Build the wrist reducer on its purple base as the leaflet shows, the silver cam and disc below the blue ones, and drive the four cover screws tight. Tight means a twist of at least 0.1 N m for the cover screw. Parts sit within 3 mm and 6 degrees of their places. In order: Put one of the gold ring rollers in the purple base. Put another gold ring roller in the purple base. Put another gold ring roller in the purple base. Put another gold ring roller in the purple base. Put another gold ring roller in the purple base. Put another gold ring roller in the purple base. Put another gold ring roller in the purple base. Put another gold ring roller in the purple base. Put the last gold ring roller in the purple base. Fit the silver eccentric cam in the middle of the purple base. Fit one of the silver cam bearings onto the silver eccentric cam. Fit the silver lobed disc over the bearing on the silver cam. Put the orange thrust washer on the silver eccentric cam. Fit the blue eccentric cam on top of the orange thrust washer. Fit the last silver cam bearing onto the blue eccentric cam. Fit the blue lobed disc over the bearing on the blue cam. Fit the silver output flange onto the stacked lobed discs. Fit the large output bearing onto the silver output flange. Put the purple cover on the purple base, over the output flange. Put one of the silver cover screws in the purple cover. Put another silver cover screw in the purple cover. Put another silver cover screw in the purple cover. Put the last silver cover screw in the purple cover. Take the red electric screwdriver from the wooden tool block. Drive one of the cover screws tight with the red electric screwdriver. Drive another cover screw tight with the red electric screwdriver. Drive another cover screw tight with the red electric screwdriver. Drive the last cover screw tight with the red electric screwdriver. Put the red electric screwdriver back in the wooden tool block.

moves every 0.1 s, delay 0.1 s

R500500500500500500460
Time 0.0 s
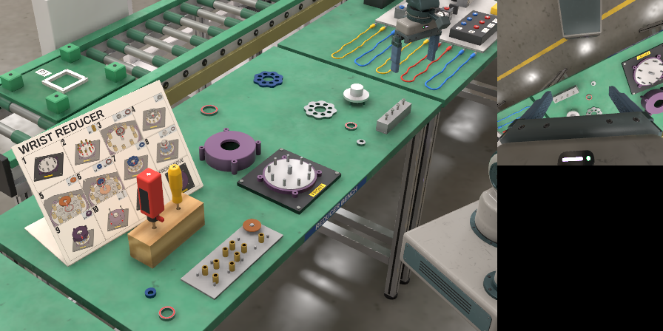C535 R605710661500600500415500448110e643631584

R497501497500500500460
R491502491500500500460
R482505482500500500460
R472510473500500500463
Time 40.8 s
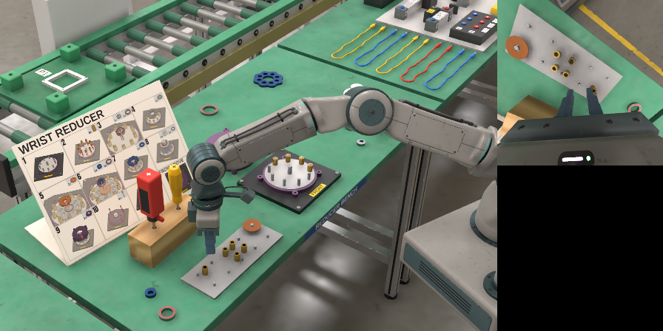C535 R478766545500600500502500400024e561691569

R496506492
R499502498
hold
R501500500
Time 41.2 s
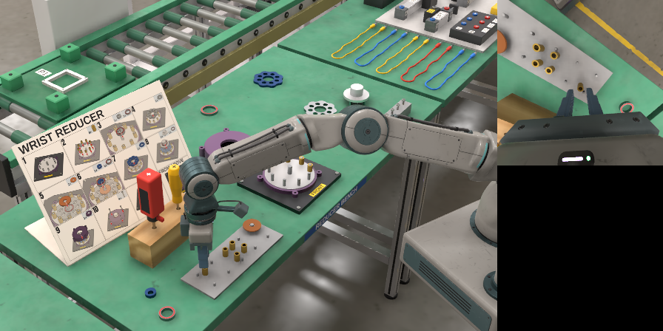C535 R476769540500600500502500400024e559696564

hold
hold
hold
R500503500
R500506500
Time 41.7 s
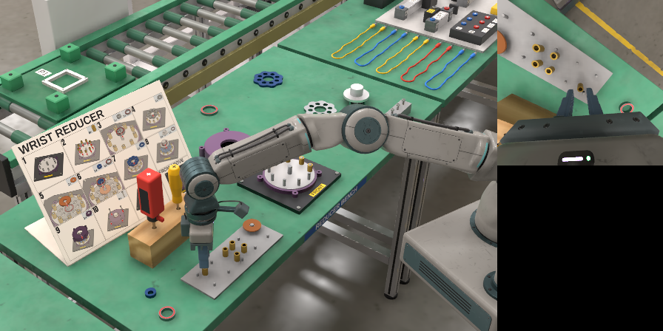C535 R476769540500600500502500400024e559696564

R501511499
R501513499
R501513500
R500509500
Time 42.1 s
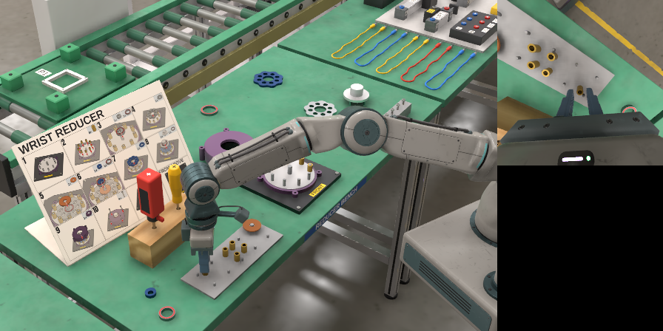C535 R476773540500600500502500400024e559697564

R500504500
hold
R500500500500500500476
hold
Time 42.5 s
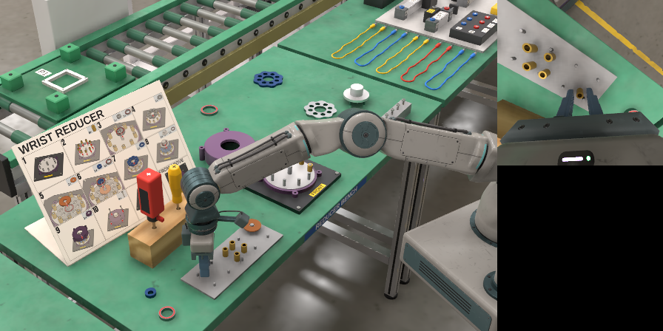C535 R476775540500600500502500400024e559698564

hold
hold
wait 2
R501492500
R502483502
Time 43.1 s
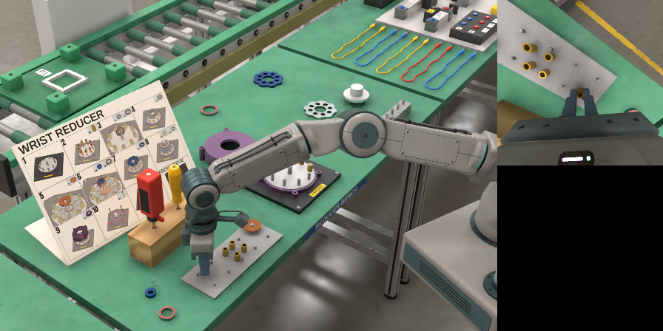C535 R476775540500600500502500400013e559698564

R510477513
R520476526
R528479538
R533484543
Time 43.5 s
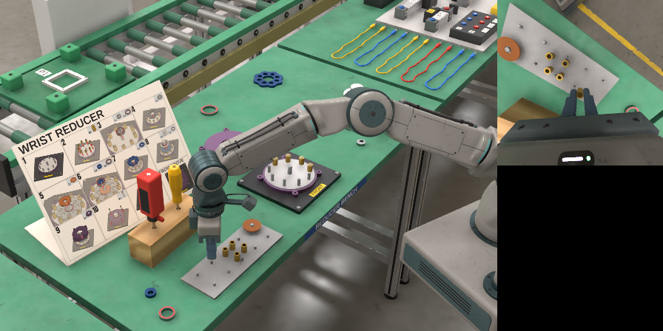C535 R481766546499600500502500400013e562688569

R535489544e526463538
R535491545e527468535
R535492545
R534493545
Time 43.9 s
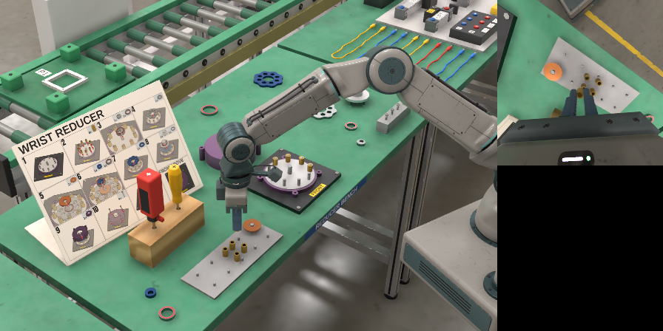C535 R495762565499600500502500400013e573672584

R534493545
R535494545
R535496545
R535497545
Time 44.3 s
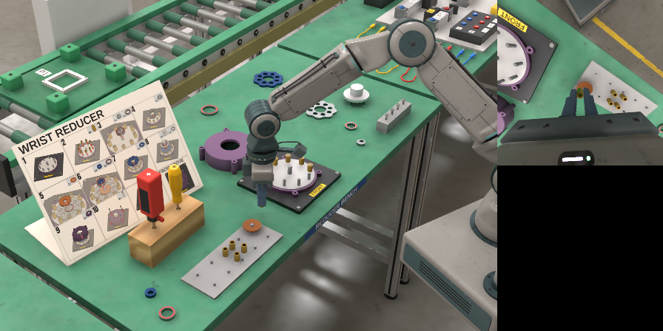C535 R510759584500600500502500400013e585661595

R534498545
R535498544
R535499545
R534501545
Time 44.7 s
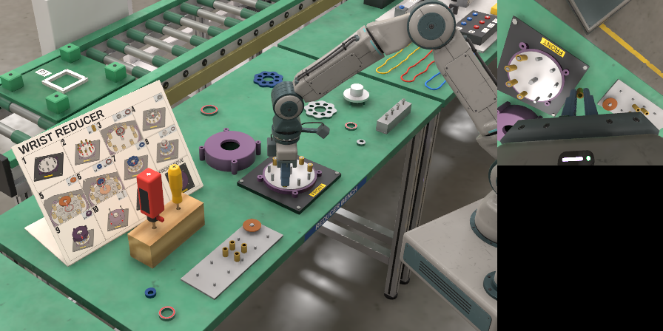C535 R524759603500600500502500400013e597654602

R533504543
R530506539e521497518
R522509528
R512510516
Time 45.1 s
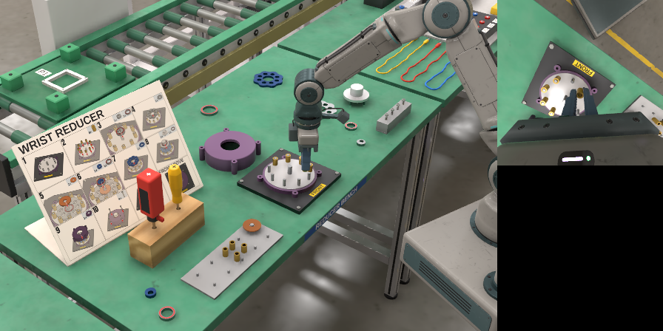C535 R537761620500600500502500400013e607651609

R505507506
hold
hold
hold
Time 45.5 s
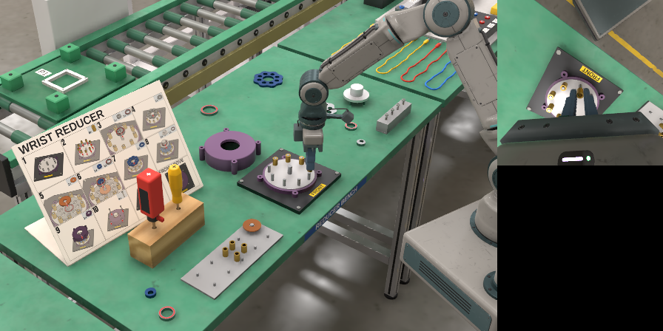C535 R539763622500600500502500400013e609652611

hold
hold
R500500500
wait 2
R500503500
R500506500
R500508499
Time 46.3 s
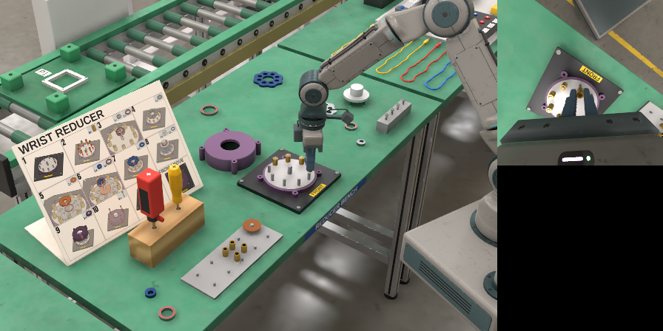C535 R539764622500600500502500400013e608652612

R500507499
R500504500
hold
R500500500499500500500
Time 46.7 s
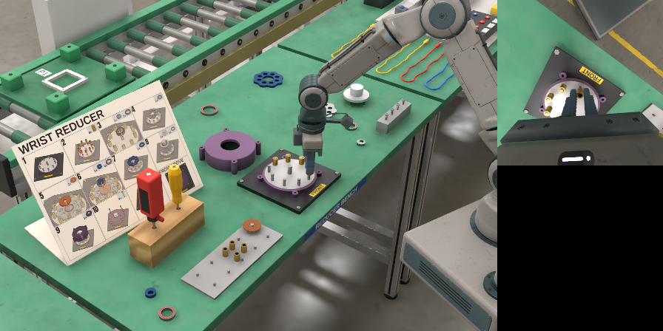C535 R539766622500600500502500400013e607653612

hold
hold
R500502500
R500504500
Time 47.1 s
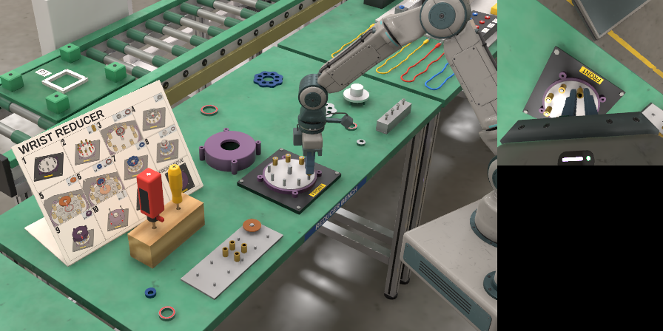C535 R539766622500600500502500400013e607654613

R501507500
R501508500
R500507500
R501505500
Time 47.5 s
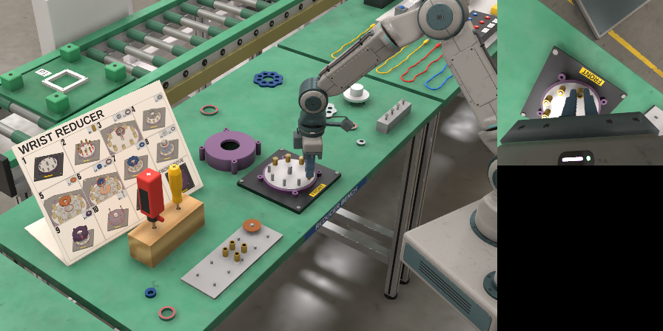C535 R539769622500600500503500400013e606655613

R501503500
R501501500500500500510
R501500500500500500508
R500500500
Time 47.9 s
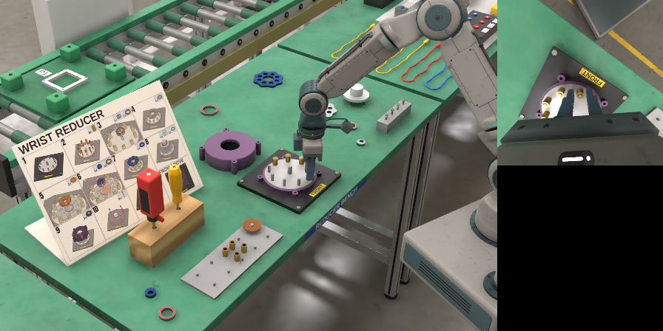C535 R539770622500600500503500400023e606655614

hold
R500499500
R500493500
R499486498
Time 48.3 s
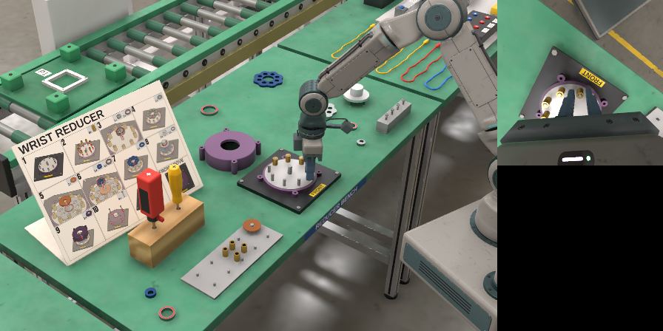C535 R539770622500600500503500400021e606655613

R491481487500499500500
R482482473500498500503
R475486462500497500500
R472491457500496500500
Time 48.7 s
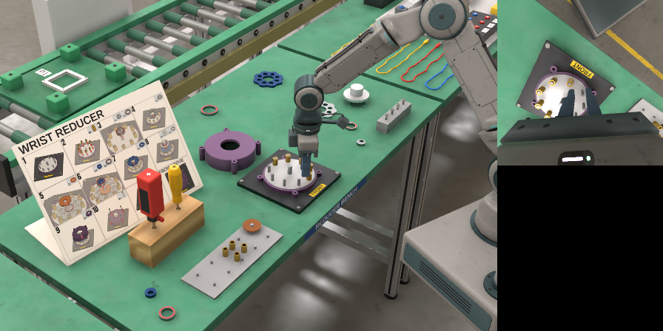C535 R534763615500600500504500400024e606653610

R471495455500496500500
R470498455500497500500
R471500455500497500500
R471501455500496500500
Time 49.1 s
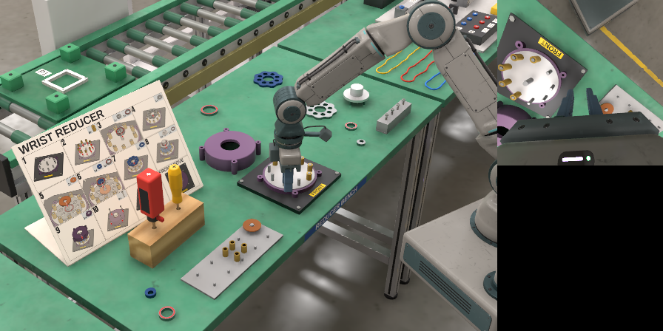C535 R522761596500600500509500400024e597655603

R471502455500496500500
R470504455500497500500
R471506456500497500500
R471507456500496501500
